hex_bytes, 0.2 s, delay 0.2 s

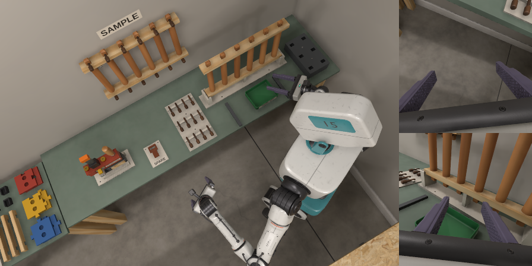R 214 1497 780, -86 26 43, 45 0 89, 70. L -182 1583 224, -24 87 42, 54 -24 80, 128. Base. Camera 1631, -11 94 32, 99 12 0

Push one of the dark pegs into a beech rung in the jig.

80080080080080080074E82689288985390B88D000800800800
